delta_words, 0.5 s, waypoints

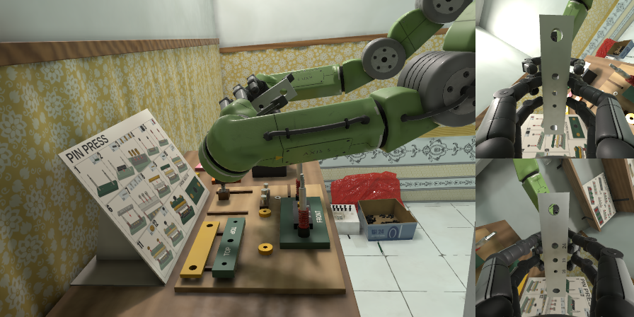R 30 137 751, -12 1 -99, -50 -86 5, 55, tips 18 -35 147, 18 35 147, -18 35 147, -18 -35 146. L 12 146 738, 13 1 99, 49 87 -8, 34, tips 18 25 146, 18 -25 146, -18 -25 146, -18 25 146. Base. Camera 420, -3 31 95, 100 9 0

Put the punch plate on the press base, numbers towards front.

R left 1 near 2 tipaway 0 close 19t500512500i500488500m500488500r500511500 L right 0 tipaway 0 close 15t500479492i500530487m500528489r500472489 B500500500
